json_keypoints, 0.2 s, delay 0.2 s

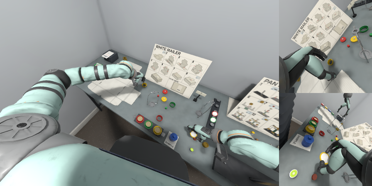R 289 -221 81, -8 6 -99, 62 79 0, 18, tips 14 18 91, 14 59 92, 5 38 53. L 506 155 157, 0 0 -100, -89 45 0, 53, tips 13 -6 104, 17 -72 105, 3 -72 105. Base. Head 17 52. Camera 93 21 656, 55 18 -82, 29 -96 -2
{"right": {"points": [298.4, -228.8, 200.5, 276.8, -236.3, 81.1, 300.4, -206.3, 81.1], "thumb": [14.0, 17.5, 91.0], "index": [14.2, 58.9, 91.6], "middle": [5.1, 37.6, 52.9]}, "left": {"points": [505.6, 154.9, 277.3, 473.4, 171.7, 157.3, 538.4, 138.8, 157.4], "thumb": [12.5, -6.5, 104.4], "index": [17.5, -71.6, 105.3], "middle": [3.1, -72.3, 105.2]}, "base": [0.0, 0.0, 0.000], "head": [0.299, 0.901]}

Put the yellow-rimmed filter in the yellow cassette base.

{"right": {"points": [287.3, -139.3, 199.6, 266.3, -137.2, 80.9, 280.5, -119.2, 80.9], "thumb": [13.5, 19.4, 89.5], "index": [14.4, 54.2, 90.1], "middle": [5.1, 37.1, 53.6]}, "left": {"points": [505.9, 155.1, 277.1, 473.6, 172.1, 157.1, 538.9, 138.9, 157.2], "thumb": [13.0, -6.0, 104.3], "index": [17.4, -71.8, 105.3], "middle": [3.2, -72.6, 105.2]}, "base": [-0.1, -0.1, 0.000]}
